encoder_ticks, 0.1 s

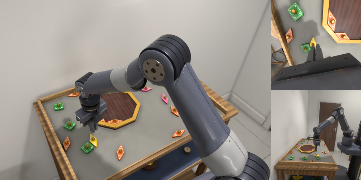R joints -23 51 74 0 56 8, 540 207 73, -1 0 -100, 27 -96 0, 5. Torso joints 502. Base. Camera -41 414 831, 61 -42 -67, -53 -85 4
1783,2624,2887,2048,2685,2137,5,502,0,0,2048

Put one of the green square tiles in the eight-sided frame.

1759,2624,2896,2047,2677,2114,24,502,0,0,2048
